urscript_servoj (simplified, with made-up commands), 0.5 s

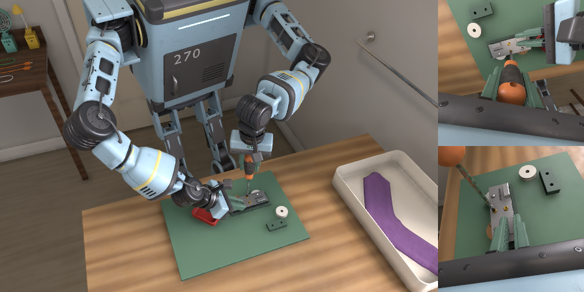R joints 97 33 -129 86 2 16 -112, 489 -89 46, 15 75 -65, 98 -20 0, 10. L joints 90 2 -80 78 -108 96 34, 469 -49 185, -1 1 -100, -63 -78 0, 32. Torso joints 480. Base. Camera 993 -450 942, -61 35 -72, 51 86 -1
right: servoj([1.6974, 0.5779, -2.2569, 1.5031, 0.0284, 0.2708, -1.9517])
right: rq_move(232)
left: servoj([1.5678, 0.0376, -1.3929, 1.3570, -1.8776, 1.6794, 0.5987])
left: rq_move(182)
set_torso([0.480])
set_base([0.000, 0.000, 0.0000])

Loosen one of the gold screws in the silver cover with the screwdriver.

right: servoj([1.6985, 0.5777, -2.2577, 1.5035, 0.0286, 0.2704, -1.9509])
right: rq_move(255)
left: servoj([1.4904, 0.0156, -1.2872, 1.3519, -1.9797, 1.7546, 1.7519])
left: rq_move(255)
set_base([0.000, 0.000, -0.0001])
